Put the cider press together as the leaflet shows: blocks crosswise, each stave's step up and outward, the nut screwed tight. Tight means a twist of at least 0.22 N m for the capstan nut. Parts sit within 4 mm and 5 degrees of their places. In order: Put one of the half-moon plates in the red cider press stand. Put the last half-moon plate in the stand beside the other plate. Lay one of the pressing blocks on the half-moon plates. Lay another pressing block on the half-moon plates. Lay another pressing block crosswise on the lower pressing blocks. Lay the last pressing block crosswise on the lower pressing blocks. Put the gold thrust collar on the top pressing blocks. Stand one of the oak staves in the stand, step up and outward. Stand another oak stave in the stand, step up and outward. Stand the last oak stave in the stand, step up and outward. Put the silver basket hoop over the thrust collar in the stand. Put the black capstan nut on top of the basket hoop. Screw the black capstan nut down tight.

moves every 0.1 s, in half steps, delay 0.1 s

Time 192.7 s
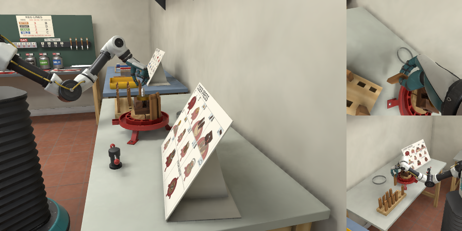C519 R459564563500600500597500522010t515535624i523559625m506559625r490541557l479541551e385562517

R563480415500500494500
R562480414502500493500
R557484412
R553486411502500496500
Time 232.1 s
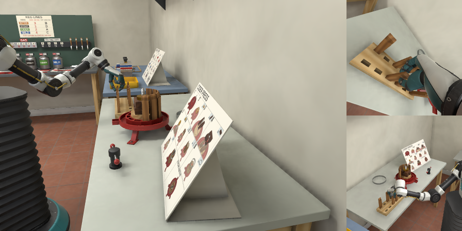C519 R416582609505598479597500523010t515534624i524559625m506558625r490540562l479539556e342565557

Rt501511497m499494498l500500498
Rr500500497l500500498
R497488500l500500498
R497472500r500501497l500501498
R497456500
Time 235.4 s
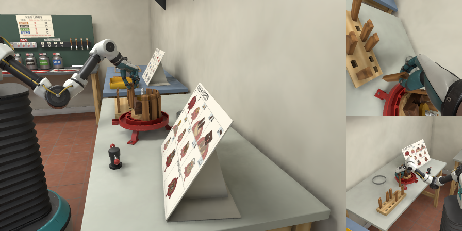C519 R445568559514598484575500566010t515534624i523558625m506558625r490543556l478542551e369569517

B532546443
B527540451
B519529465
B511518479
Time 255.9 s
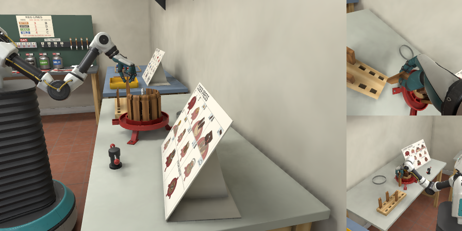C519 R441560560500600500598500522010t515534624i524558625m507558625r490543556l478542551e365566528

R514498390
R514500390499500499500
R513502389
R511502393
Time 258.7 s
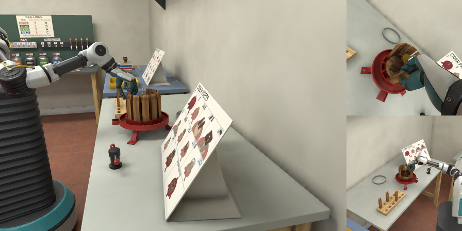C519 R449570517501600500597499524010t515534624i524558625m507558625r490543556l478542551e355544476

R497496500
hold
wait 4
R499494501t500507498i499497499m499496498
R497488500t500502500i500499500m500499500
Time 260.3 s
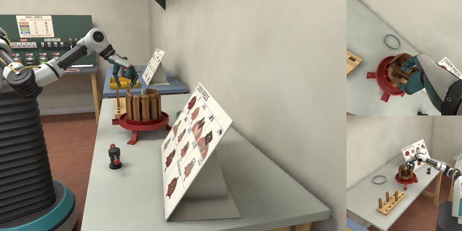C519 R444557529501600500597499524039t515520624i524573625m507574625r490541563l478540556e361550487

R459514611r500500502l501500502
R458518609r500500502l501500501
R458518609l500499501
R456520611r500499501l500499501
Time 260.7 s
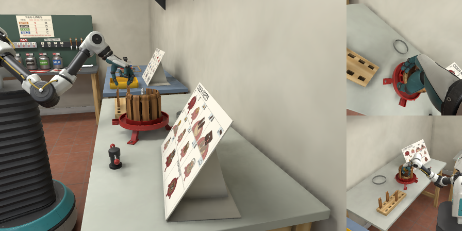C519 R436561551501600500597499523039t515520624i524573625m507574625r490541565l478540558e362568516

R456520611
R456520611r500499501
R458520609499502501500l501500501
R458522609
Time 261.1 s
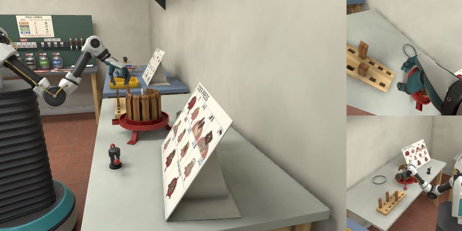C519 R427565574501600500597499523039t515520624i524573625m507574625r490540566l478539559e354575548

R459524605
R462524594500500500500
R471522571
R480518546
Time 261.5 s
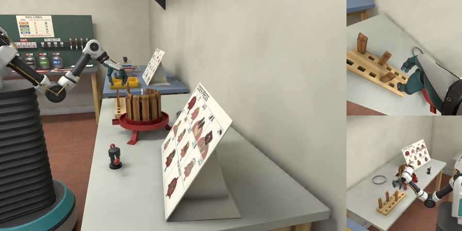C519 R420571593500600500597500522039t515520624i524573625m507574625r490540566l479539560e342575568

R491510522
hold
hold
hold
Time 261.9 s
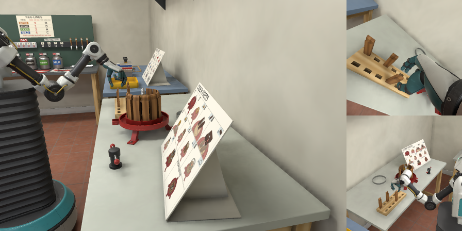C519 R419572596500600500597500522039t515520624i524573625m507574625r490540566l479539560e339575570

R496518501t500511500i500489500m500488500
R496538501
R494548500t500511500i500488500m500487500
R497538500t500509500i500495500m500494500
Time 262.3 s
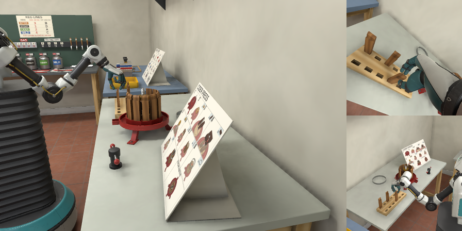C519 R419579596500600500597500522017t515530624i524563625m507562626r490540566l479539560e337578568

R497522500t500502500i500495500m500495500
Rm500499500
Rt500503499i499498499m499497498l500500499
Rt501509497i499497498m499496497r500500497l500500498
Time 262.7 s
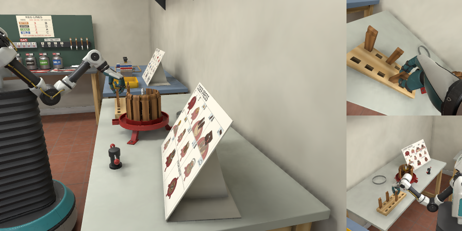C519 R419582596500600500597500522012t515532624i524559626m507559626r490540566l479539560e335580567

Rt501513496i499496498m500494497l501500497
Rm500495498r500500497
Ri499495499r500500497l501501497
hold
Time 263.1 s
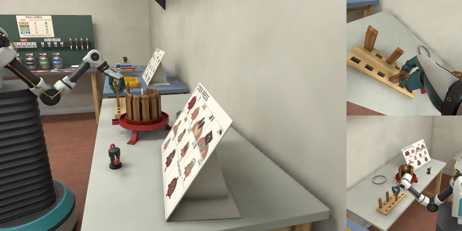C519 R419582596500600500597500522010t515534624i524559625m506558625r490540563l479539557e335580567

Rr500500497l500500498
R499492501m500494498r500501497l500500498
R499476501
R499454499r500501497l500501498
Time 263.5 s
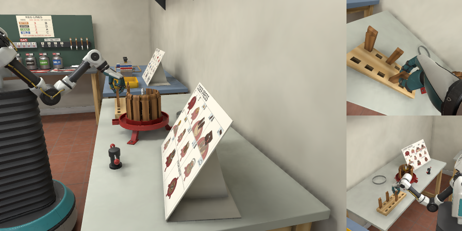C519 R419581596500600500597500522010t515534624i523559625m507558625r490541559l479540554e336579568

R500432494500502500500
R503424483500504500500
R515428455500510500500r500501499l500501499
R527440427500516500500
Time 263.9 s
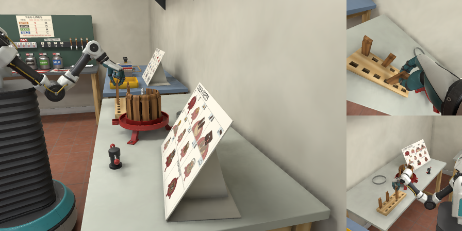C519 R421568592500600500598500519010t515534624i523559625m507558625r490541557l478541552e344574568

R536458405500520500500
R539476396500522500500r499501499
R541488392500522500500
R541492392500524500500
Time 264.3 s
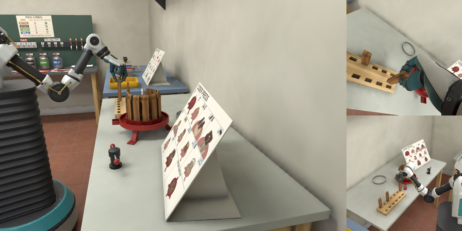C519 R429562571500600500600500504010t515534624i523559625m507558625r490542556l478542551e356573551

R541494392500524500500
R540496394500524500500
R541496392499524499500
R540496394499522499500
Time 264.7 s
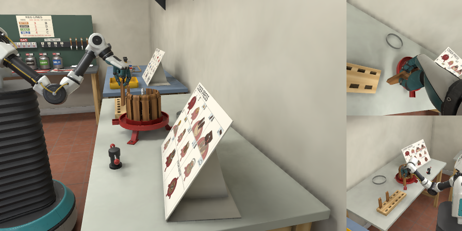C519 R437562551500600501599500489010t515534624i523559625m507558625r489542556l478542551e361570533

R539496396500522500500
R536496405500520500500
R527498427499516499500
R517500451499512499500
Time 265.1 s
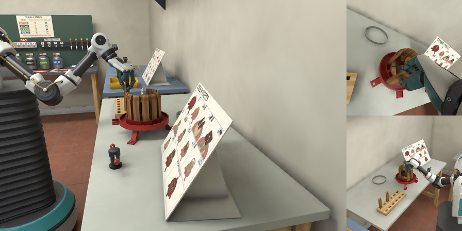C519 R446562529500600500596500474010t515534624i523559625m507558625r489542556l478542551e364563510

R506498478
hold
R499494501
hold
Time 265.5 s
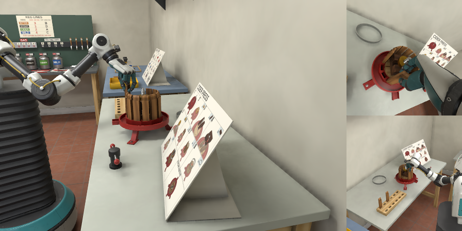C519 R448563526500600500596500471010t515534624i523559625m507558625r489542556l478542551e364562508

hold
R500498500500496497500
R504498499499494496500
R504502499499494496500
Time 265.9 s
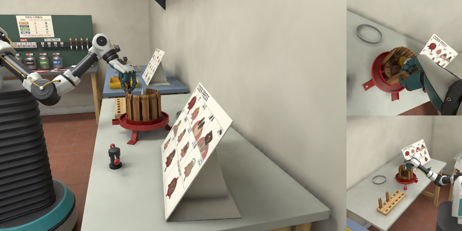C519 R449563526502600500596498473010t515534624i523559625m507558625r489542556l478542551e364562507

R501506501
R497508503
R497508503
R497508500
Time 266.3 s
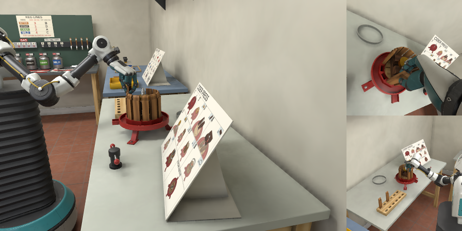C519 R449565526502600500597498474010t515534624i523559625m507558625r489542556l478542551e363563507

R497508500
R497506500
R497508503
R497508500
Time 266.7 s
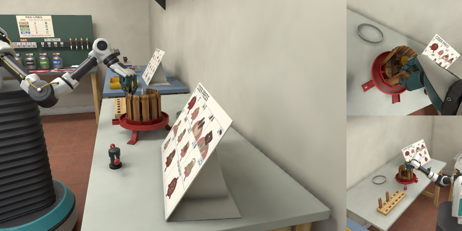C519 R449567526502600500597498474010t515534624i523559625m507558625r489542556l478542551e362564506

R497508500t500510497m499495498r500501500
R497506500
R497508503
hold
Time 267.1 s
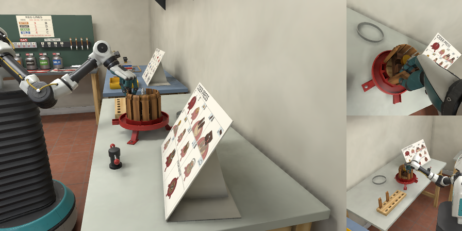C519 R449570526502600500597498474010t515534624i523559625m506558625r490543556l478542551e361565506

R497500500
R497496500
hold
hold
hold
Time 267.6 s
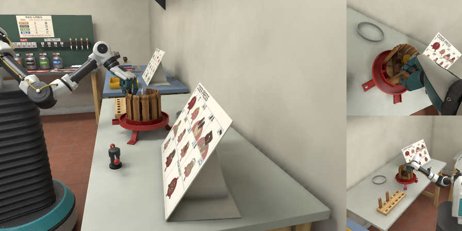C519 R449570526502600500597498474010t515534624i523559625m506558625r490543556l478542551e361565506

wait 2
R497494500t500507498i500496499m500496499
R497488500t500502500i500499500m500499500
R497476500t500499500i500501500m500501500
R499464501t500497500i500504500m500503500
R497448503t500495500i500507500m500507500
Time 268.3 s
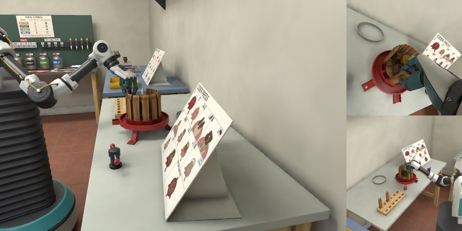C519 R449568526502600500597498474013t515532624i524560626m506560626r490543556l478542551e362563506

R496440510t500486500i500514500m500515500r500500503l500498504
R492446530500496500500t500489500i500511500m500512500r500497506l500499504
R487464553500490500500r500499504l501497504
R481482582500486500500r500497504l501498503
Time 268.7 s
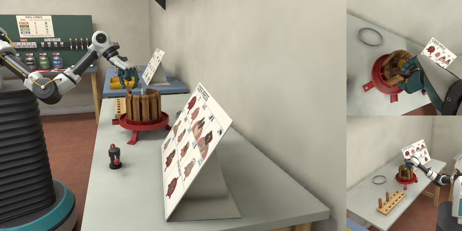C519 R448558529502600500597498476038t515521624i524573625m506573626r490541560l478540555e366561514

R479496600500484500500r500498503l501499503
R477508610499484501500r500499503
R476514608499482501500
R475518607500482500500r500501502l500500501
